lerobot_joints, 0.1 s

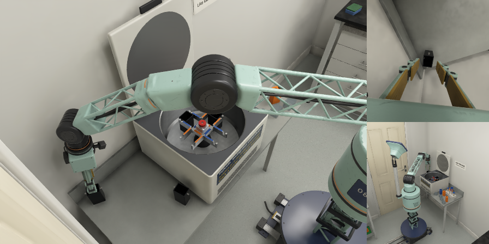R joints 51 73 43 4 56 -24, 759 -856 155, 13 -7 -99, 47 88 0, 62. Torso joints 237. Base. Camera 875 -159 1167, -45 -46 -77, -66 74 -6
{"j1.pos": 50.5, "j2.pos": 73.4, "j3.pos": 42.9, "j4.pos": 3.7, "j5.pos": 55.7, "j6.pos": -24.1, "grip.pos": 35, "t1.pos": 237.3, "forward.pos": 0.0, "left.pos": 0.0, "turn_left.pos": 0.0}

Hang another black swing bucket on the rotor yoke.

{"j1.pos": 50.5, "j2.pos": 74.1, "j3.pos": 42.5, "j4.pos": 3.9, "j5.pos": 55.1, "j6.pos": -24.2, "grip.pos": 35, "t1.pos": 237.2, "forward.pos": 0.0, "left.pos": 0.0, "turn_left.pos": 0.0}
